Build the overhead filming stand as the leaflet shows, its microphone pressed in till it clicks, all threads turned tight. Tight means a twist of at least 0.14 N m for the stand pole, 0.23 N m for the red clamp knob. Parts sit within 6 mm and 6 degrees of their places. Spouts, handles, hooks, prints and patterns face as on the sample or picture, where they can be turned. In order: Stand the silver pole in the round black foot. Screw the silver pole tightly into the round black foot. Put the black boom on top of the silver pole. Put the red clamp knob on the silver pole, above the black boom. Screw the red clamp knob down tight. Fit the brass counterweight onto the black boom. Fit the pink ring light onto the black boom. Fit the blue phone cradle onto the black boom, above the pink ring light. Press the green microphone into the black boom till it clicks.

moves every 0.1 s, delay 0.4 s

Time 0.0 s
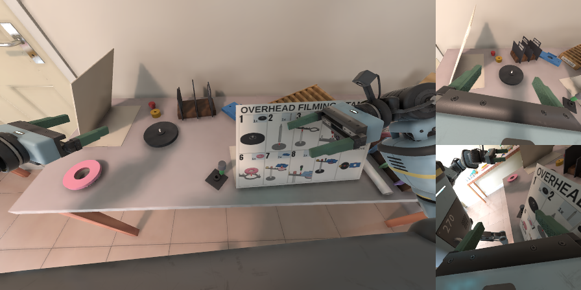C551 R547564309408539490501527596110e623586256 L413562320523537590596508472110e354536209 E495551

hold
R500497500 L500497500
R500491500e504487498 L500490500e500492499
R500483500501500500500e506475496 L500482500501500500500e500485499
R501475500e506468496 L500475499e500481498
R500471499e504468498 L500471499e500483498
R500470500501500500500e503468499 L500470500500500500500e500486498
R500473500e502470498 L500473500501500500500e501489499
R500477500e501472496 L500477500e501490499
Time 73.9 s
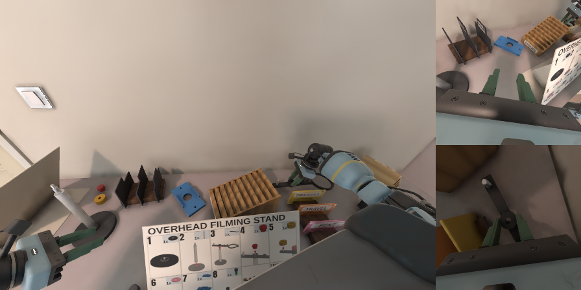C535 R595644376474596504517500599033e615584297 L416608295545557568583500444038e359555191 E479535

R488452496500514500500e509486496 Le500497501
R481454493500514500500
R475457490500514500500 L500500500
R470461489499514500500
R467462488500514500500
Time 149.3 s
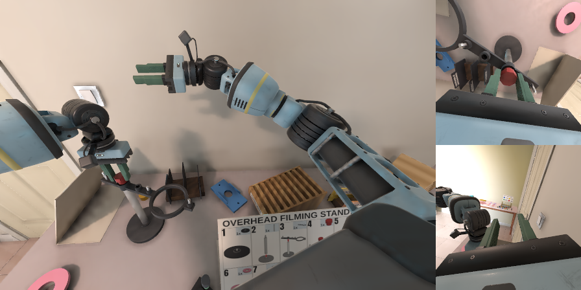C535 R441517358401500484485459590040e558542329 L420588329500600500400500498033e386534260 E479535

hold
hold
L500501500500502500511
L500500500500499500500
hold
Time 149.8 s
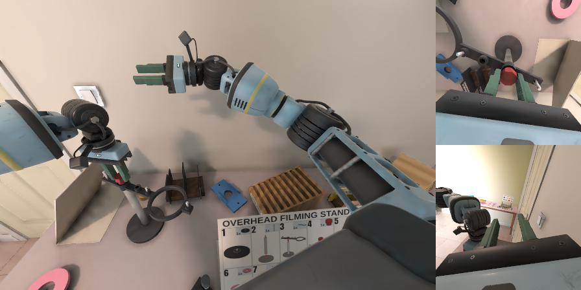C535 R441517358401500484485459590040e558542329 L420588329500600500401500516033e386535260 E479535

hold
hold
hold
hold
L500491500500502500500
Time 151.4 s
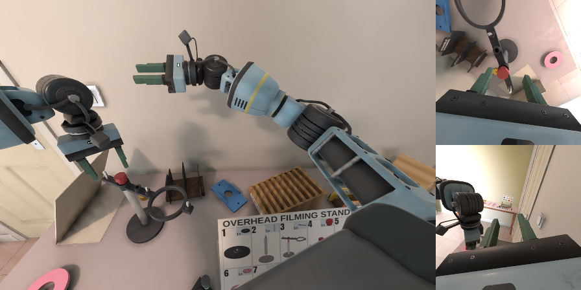C535 R441517358401500484485459590040e558542329 L423573320500600500437500422064e384521254 E479535

L513500457499452499500e490488477
L513501457499452500500e493487479
L512501459500451500500e496485479
L510504465500450500500e497486481
L508505472500448500500
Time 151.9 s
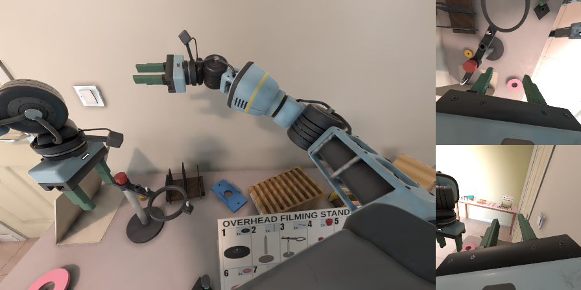C535 R441517357401500484485459590040e558542329 L429573301500600500512500401064e378516244 E479535

L504510483500464498500
L500515494502486497500
L494523504506499495500
L490531511510503493500
L486538516513504492500e480529484
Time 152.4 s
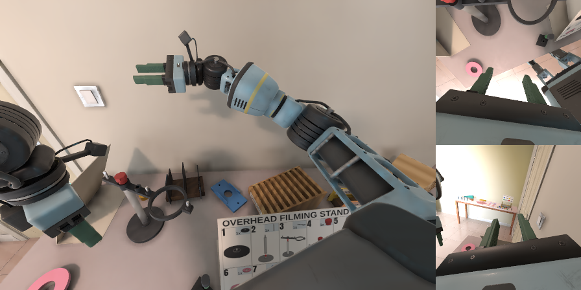C535 R441517358401500484485459590040e558542329 L434576282500600501587500451064e375509233 E479535

L484542519514505491500
L483545520515506490500
L482547521515506490500
L482548521515505490500
L482547521515505490500e491533485
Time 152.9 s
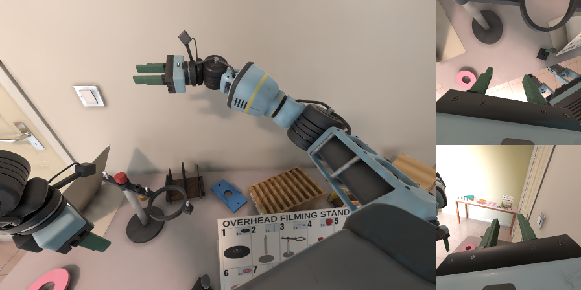C535 R441517357401500484485459590040e558542329 L429593287513597518585498448064e367523226 E479535

L482545521516504491500e494529488
L482542520516502492500e496528491
L482536518514497493500
L482530516513493493500
L483522514513490495500
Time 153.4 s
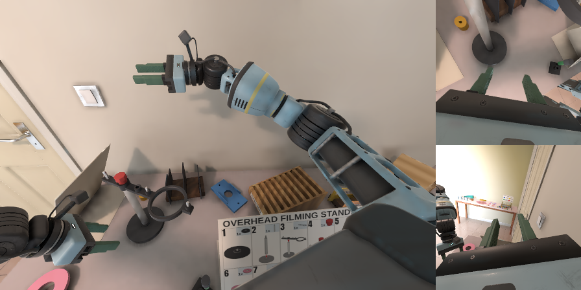C535 R441517357401500484485459590040e559542329 L420617299533585541579498439064e360542217 E479535

L484517511512488496500
L485514510510487496500
L485514510509487496500
L486512509509488497500
L490508505506492498500
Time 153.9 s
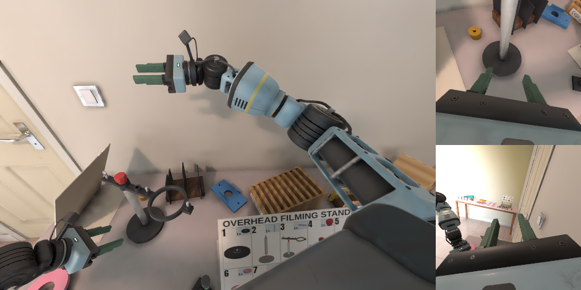C535 R441517357401500484485459590040e559542329 L411632306535568564586503450064e360557212 E479535

hold
L499500501
hold
hold
hold
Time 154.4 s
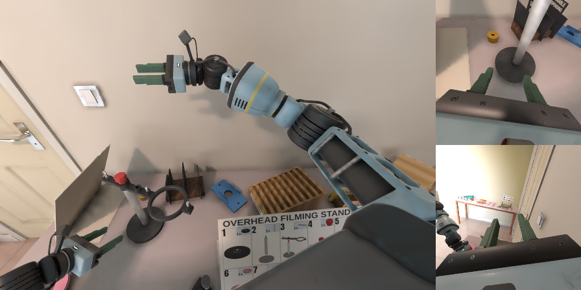C535 R441517357401500484485459590040e559542329 L406637310526559577594503465064e362571205 E479535

hold
L497504502503497499500
L493507505505494498500
L492509505506492498500
L491508506507492498500
L489511505507491497500
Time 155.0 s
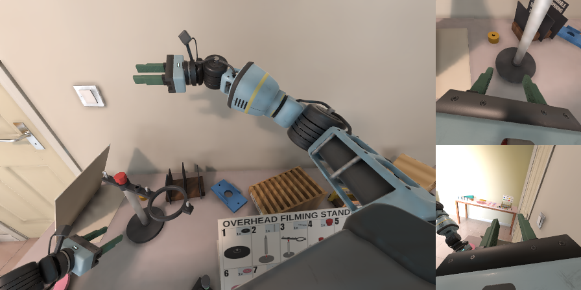C535 R441517357401500484485459590040e558542329 L405638310525557578594504467064e362573204 E479535

L488510507507490497500
L487511508507490498500
L487512513506490498500
L490512520505491498500
L497509530501495499500e522524522
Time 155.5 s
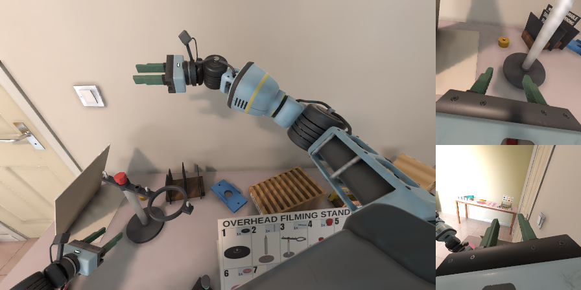C535 R441517357401500484485459590040e559542329 L400643314515546587598502482064e372593195 E479535

L503506538496498500500e514514536
L506503543493501500500e510506545
L509504544491502500500e507500550
L509502545491503501500e504492552
L509503543491503501500e505488553
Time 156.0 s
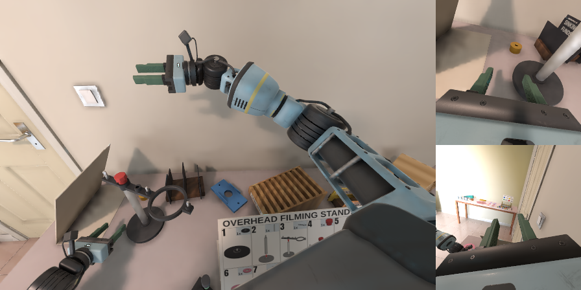C535 R441516357401500484485459590040e558542329 L396648327506543590600500494064e384608202 E479535

L508502541492502501500e508486550
L507502535493502501500
L505502525495501501500
L502501516497501500500
L501501507
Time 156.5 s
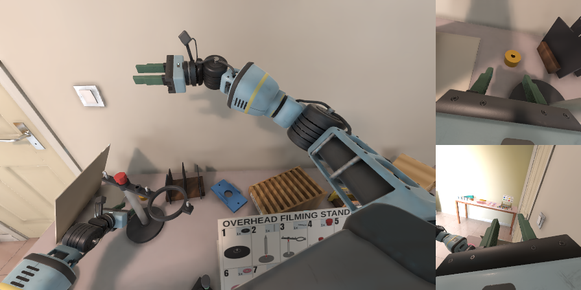C535 R441517357401500484485459590040e558542329 L401650350509556582599499489064e388605229 E479535

hold
hold
L500500500
hold
hold
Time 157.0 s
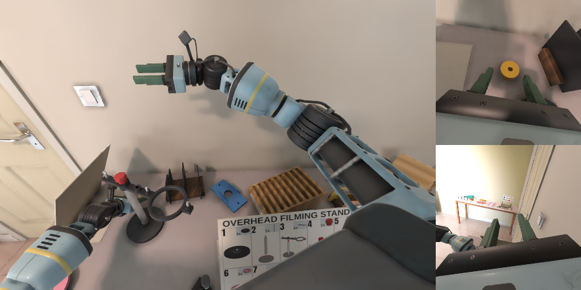C535 R441517358401500484485459590040e558542329 L402651358511561579599499487064e391601239 E479535

hold
L501503503
L502506507
L503510512
L503512515
L504512514
L503510512
L502507508
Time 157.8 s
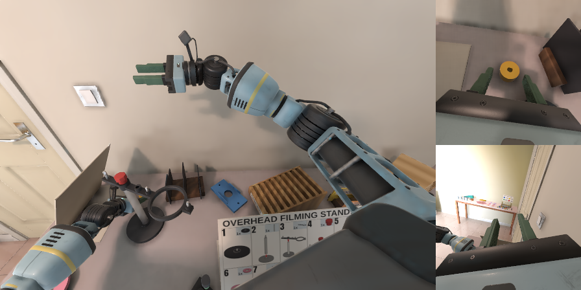C535 R441517358401500484485459590040e558542329 L403653361511560579599499487064e393601243 E479535

L501504504
hold
hold
L499500500
hold
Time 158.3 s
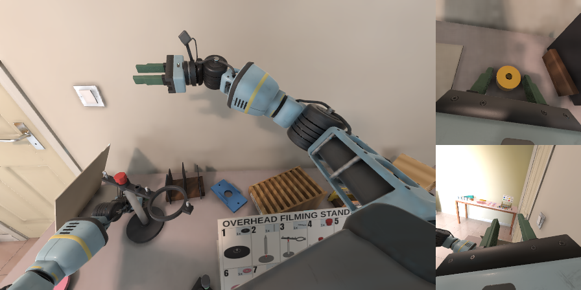C535 R441517358401500484485459590040e558542329 L404658366511561579599499487064e399600249 E479535

hold
L500500500500500501460
L500500500500500501460
L501501500500500500460
L500501500500500500490
L500501500500500500490
L500501500500500500490
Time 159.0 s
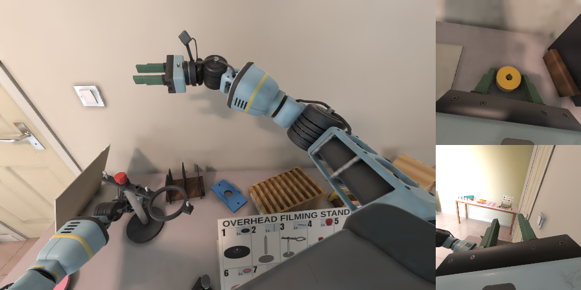C535 R441517358401500484485459590040e558542329 L404658366510561579599500487046e399600250 E479535

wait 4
L500498499
L499495497
L496490493501499500500
L494486487503498500500
L490486476505497501500
L488484468506497501500
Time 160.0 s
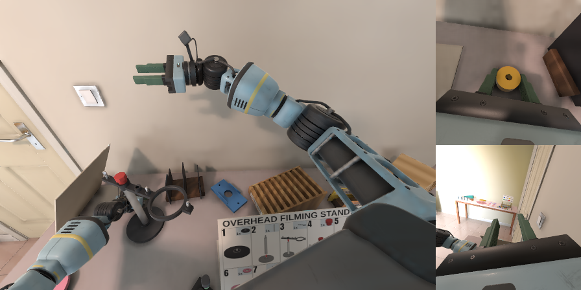C535 R441517358401500484485459590040e558542329 L404658366510561579599500487046e398600248 E479535

L490480463505498501500
L496476462503500501500
L502472462
L506468463499502500500
L508465464497503499500e477485471
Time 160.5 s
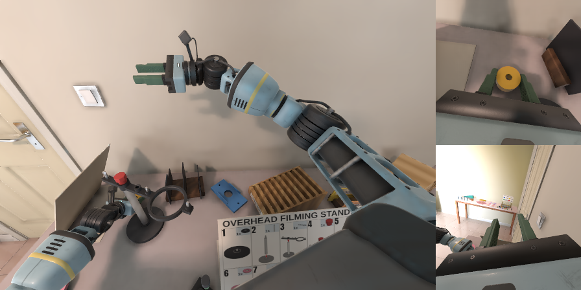C535 R441517357401500484485459590040e559542329 L400650354506556583600502492046e389606230 E479535

L508464465497503499500e477481475
L508462468497502499500e479480478
L508460472498502499500
L508456478498502499500
L506454483
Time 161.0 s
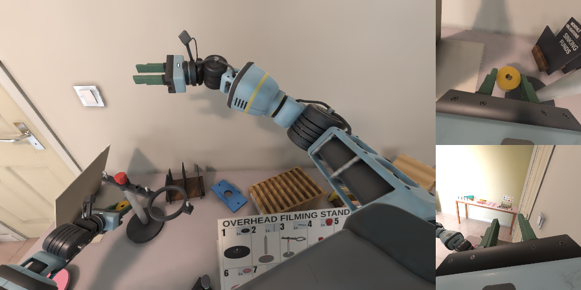C535 R441517357401500484485459590040e558542329 L401634334507556582599503490046e378601212 E479535

L504452490499501499500
L502450497499501499500
L501450505
L500450510499501499500e494481523
L499455511
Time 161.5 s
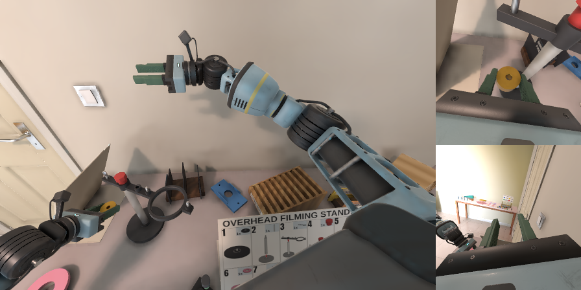C535 R441517357401500484485459590040e558542329 L405614321510559580599501487046e372593206 E479535

L498460510
L499473507
L499482504
L499492502
L499496501
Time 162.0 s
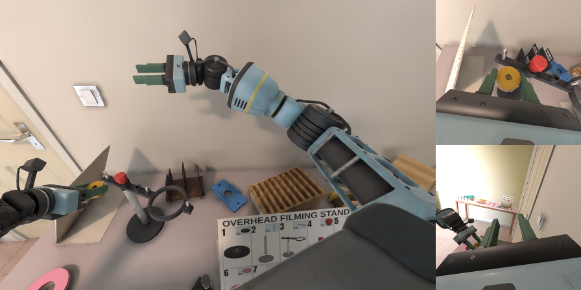C535 R441517358401500484485459590040e558542329 L404587324511560579599500486046e367582217 E479535

hold
hold
hold
hold
hold
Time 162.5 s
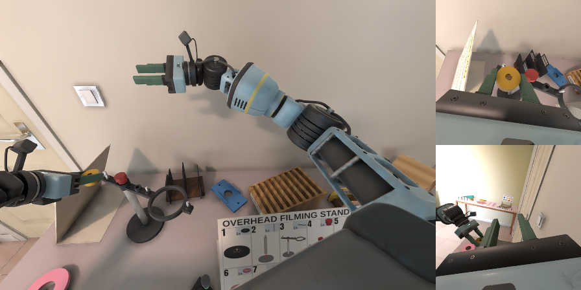C535 R441517358401500484485459590040e558542329 L404580326511560579599500486046e367581220 E479535

L500500503
L499500509
L499500516
L498501521
L498502522
L498503519
L499502513
L499502506
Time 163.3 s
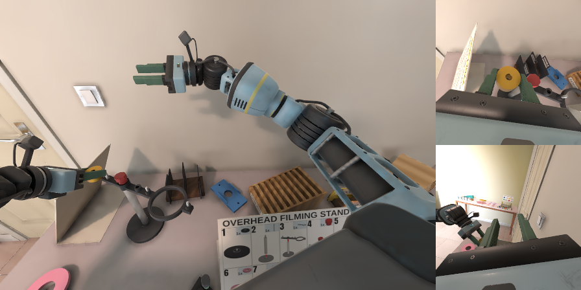C535 R441517358401500484485459590040e558542329 L403581332512560579599500486046e369582225 E479535

hold
hold
L500500499
hold
hold
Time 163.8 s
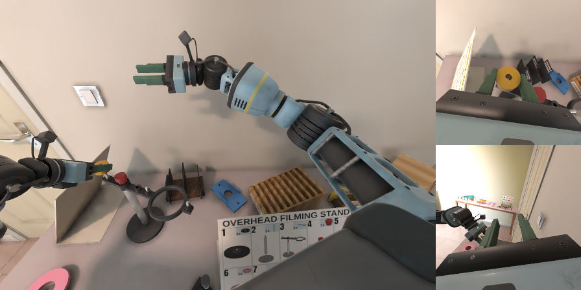C535 R441517358401500484485459590040e558542329 L403582338512560579599500486046e372582229 E479535

L500500500
L500501500
L500503500
L500505500
L500505499
L500504499
L500504500
L500505500
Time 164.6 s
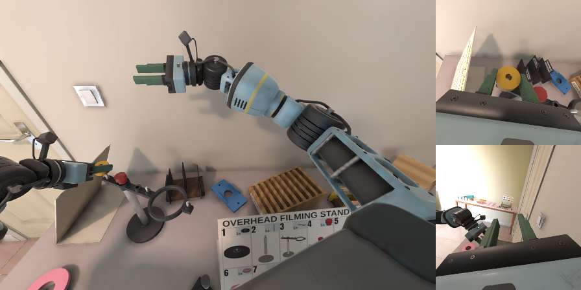C535 R441517358401500484485459590040e558542329 L403583338512560579599500486046e372583229 E479535

L501505500
L501505499
L500505499
L500504499
L500504500
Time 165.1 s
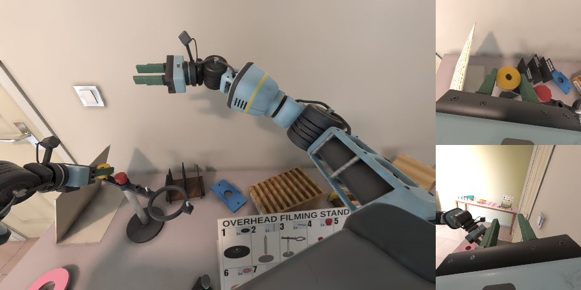C535 R441517358401500484485459590040e558542329 L403586338511560579599500486046e372584228 E479535

L500504500
L500505500
L500505499
L500505499
L500504499
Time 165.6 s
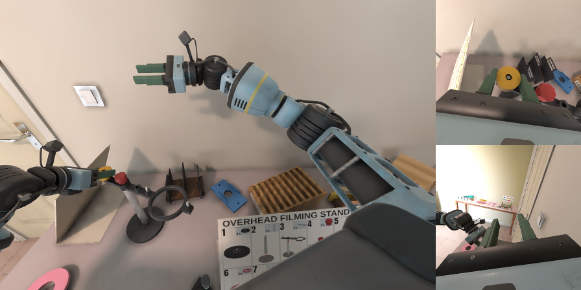C535 R441517358401500484485459590040e558542329 L403589338512560579599500486046e372585227 E479535

hold
hold
hold
L500501500500500500513
hold
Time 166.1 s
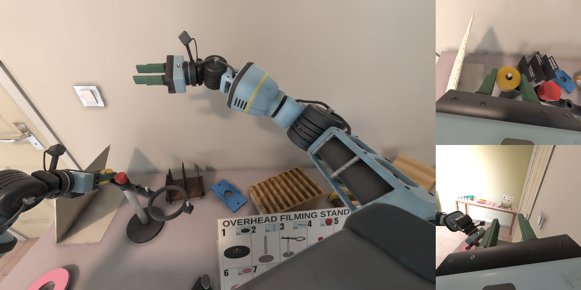C535 R441517358401500484485459590040e558542329 L403592338511560579599500486046e372586226 E479535

hold
L500499500500500499500
hold
hold
hold
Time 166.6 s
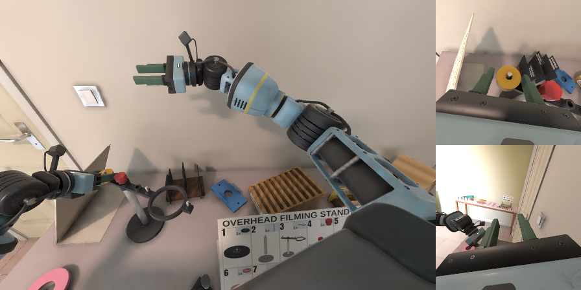C535 R441517358401500484485459590040e558542329 L403592338511560579599500486059e372587226 E479535

hold
L500496499
L500491497
L499482494500499500500
L499476492499499499491
L498474487498498498500
L497477481497495498500
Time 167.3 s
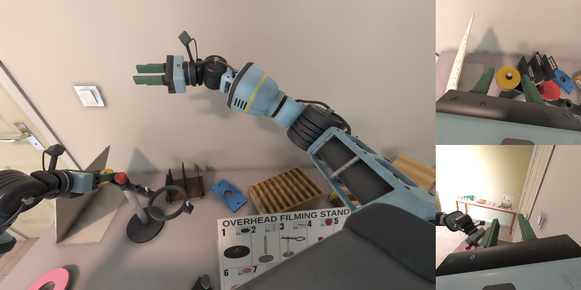C535 R441517358401500484485459590040e558542329 L403590337512560579599499486059e372586226 E479535

L497485473495491497500
L497492468493488495500
L495498464492487494500
L494503463491486494500
L492507463490485494500
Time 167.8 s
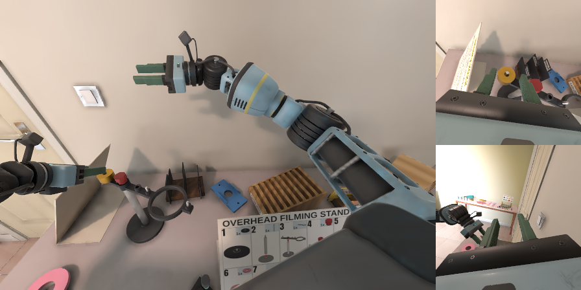C535 R441517358401500484485459590040e558542329 L402579329508563577600495494050e369580224 E479535

L492510463490485494500
L490513464491485494500e492492478
L489516466491485494500e493492477
L487520468490485493500
L486521471490485493500
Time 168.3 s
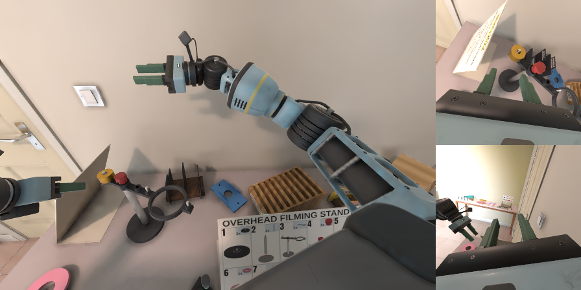C535 R441517358401500484485459590040e558542329 L398580309496575566596486522050e365577215 E479535

L485526474490485494500
L485528477491485494500
L484530481491485494500
L484531485491485494500
L483532488491485494500
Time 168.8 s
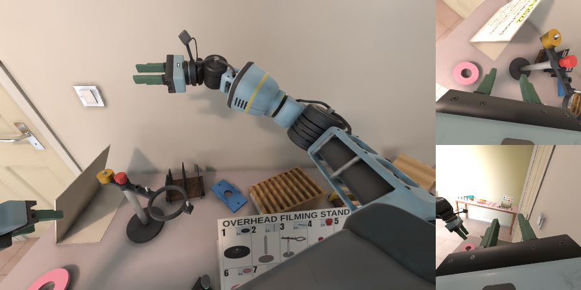C535 R441517357401500484485459590040e558542329 L391591292489586550584481551050e362574202 E479535

L483533490491485494500
L484534492490485494500
L484534494490485494500
L484533497491486494500
L485534499491486494500
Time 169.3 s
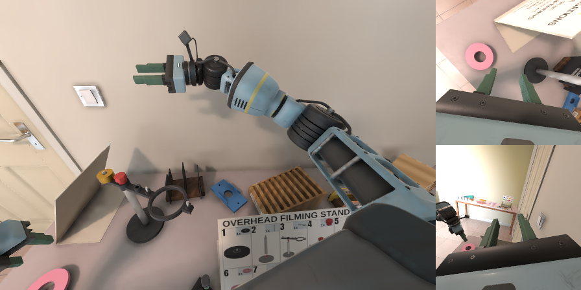C535 R441517357401500484485459590040e558542329 L382608284488594532564482575050e363575196 E479535

L485535501491485494500
L485533503491485495500
L487530503492486495500
L489525503493488496500
L492518502495492497500
